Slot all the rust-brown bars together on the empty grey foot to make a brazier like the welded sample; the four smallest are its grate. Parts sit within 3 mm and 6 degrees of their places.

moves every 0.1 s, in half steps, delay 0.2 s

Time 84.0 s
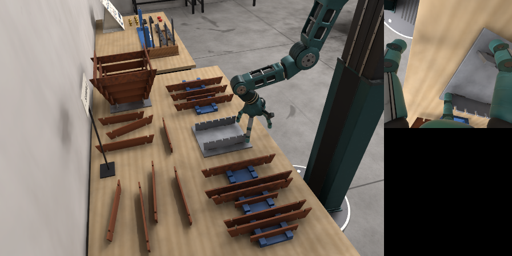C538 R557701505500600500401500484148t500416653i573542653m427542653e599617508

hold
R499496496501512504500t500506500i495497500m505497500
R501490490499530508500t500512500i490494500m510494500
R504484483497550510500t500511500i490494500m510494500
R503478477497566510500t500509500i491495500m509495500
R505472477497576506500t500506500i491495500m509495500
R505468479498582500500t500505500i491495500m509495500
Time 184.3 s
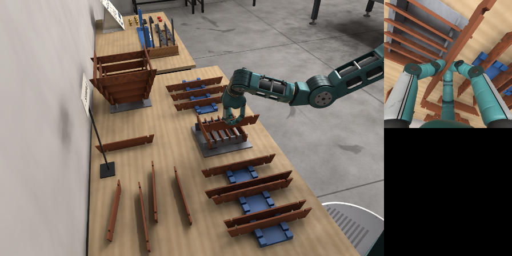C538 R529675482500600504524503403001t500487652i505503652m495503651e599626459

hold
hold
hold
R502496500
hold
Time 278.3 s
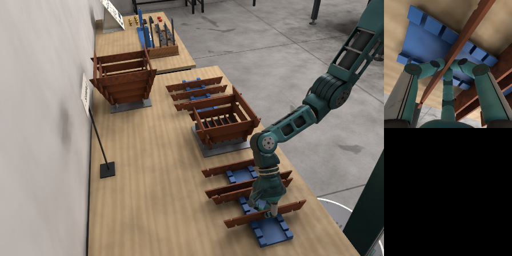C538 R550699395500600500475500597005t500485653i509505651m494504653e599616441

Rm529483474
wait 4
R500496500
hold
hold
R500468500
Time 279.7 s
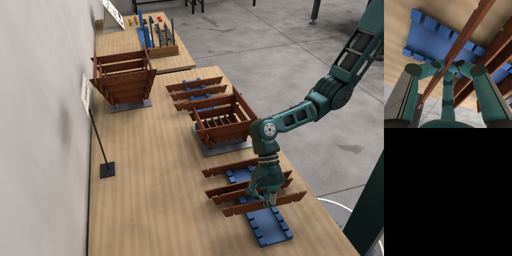C538 R547686399500600500481500598001t500487652i506503649m495503651e602619444

R454436589500540500500
R452438591500540500500
R450440594500542500500
R450444594500542500500
R449450596500542500500
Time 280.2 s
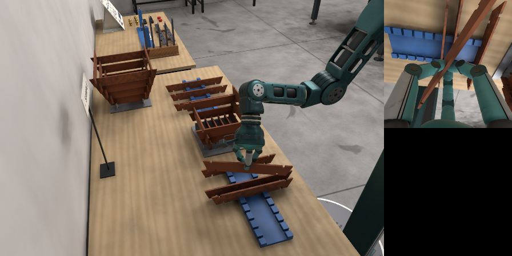C538 R535668422500600499517501599001t500487652i506503649m495503651e602621454

R449456596500542500500
R447462598500544502500
R449468600500544502500
R449476600500544500500
R447484600500544500500
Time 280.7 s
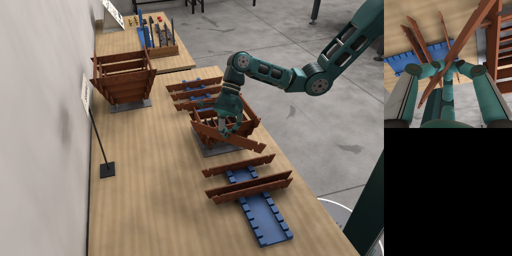C538 R521656449499600499555502584001t500487652i506503649m495503651e595617463

R448490602500544502500
R448496602500544502500
R447502600500544502500
R451504596500544502500
R457508585502538502500
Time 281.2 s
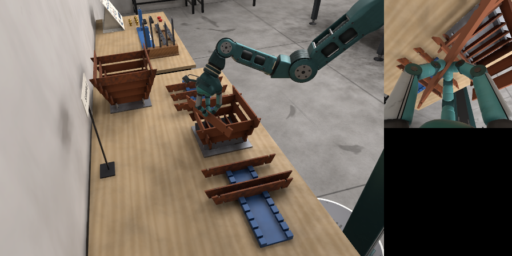C538 R506655477499600498585502553001t500487652i506503649m495503651e586610473

R463512570503530504500
R476518544503520504500
R487522524502512502500
R495516507
hold
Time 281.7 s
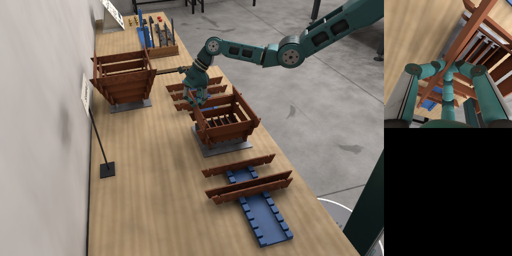C538 R496660496498600499596502527001t500487652i506503649m495503651e578601482

hold
hold
R502496500
hold
hold
